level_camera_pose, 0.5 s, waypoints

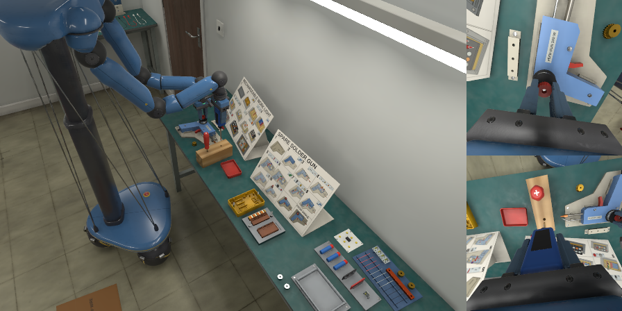R -56 1031 1391, 0 100 0, -55 0 83, 46. L -169 1207 1642, -1 100 0, -86 0 -51, 24. Base. Camera 1289, 1 68 73, 100 -1 0
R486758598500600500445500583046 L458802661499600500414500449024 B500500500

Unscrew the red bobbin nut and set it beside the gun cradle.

R486757598500600500445500583036 L458801660500600500448500415016
